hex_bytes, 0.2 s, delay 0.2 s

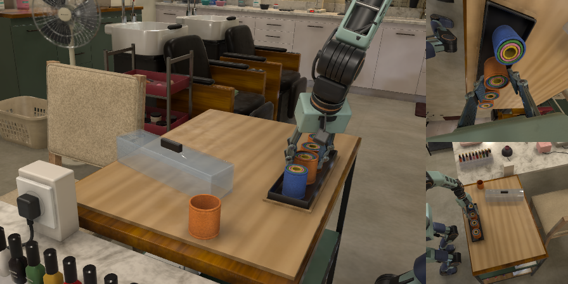R 227 375 846, -2 89 46, -100 0 -5, 56. Base. Camera 443, 2 37 93, 100 -4 0

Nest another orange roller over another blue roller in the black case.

80280780A800800800A8B800800800
